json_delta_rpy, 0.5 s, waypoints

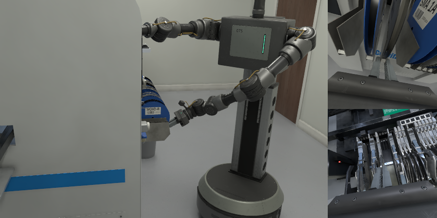R 772 -566 1013, 40 -40 -82, -71 -71 0, 4. L 493 -282 734, 62 -62 -48, -71 -71 0, 14. Camera 1847 614 1416, -78 -53 -34, -57 82 3

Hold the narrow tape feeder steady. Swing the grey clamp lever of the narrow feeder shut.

{"right": {"position": {"x": -29.5, "y": 28.9, "z": -44.4}, "rotation": {"roll": 7.7, "pitch": 7.3, "yaw": 0.6}, "grip": 0.00}, "left": {"position": {"x": -0.3, "y": 0.0, "z": -0.1}, "rotation": {"roll": -0.1, "pitch": 0.0, "yaw": -0.1}, "grip": 0.00}}
